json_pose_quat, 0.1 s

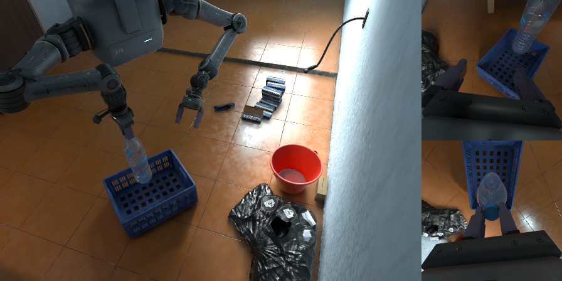R 300 -200 540, -1 0 -100, -99 -11 1, 30. L 309 75 437, 42 -70 -59, -90 -42 -13, 94. Base. Camera 1193 -386 1398, -56 37 -74, 60 80 -5
{"right": {"position": [0.300, -0.200, 0.540], "rotation": [0.001, 0.744, -0.668, -0.003], "gripper": 0.030}, "left": {"position": [0.309, 0.075, 0.437], "rotation": [0.191, 0.736, -0.502, 0.413], "gripper": 0.094}, "base": [0.000, 0.000, 0.000]}

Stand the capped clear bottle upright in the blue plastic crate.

{"right": {"position": [0.299, -0.202, 0.540], "gripper": 0.000}, "left": {"position": [0.308, 0.073, 0.437], "rotation": [0.192, 0.736, -0.502, 0.412]}}
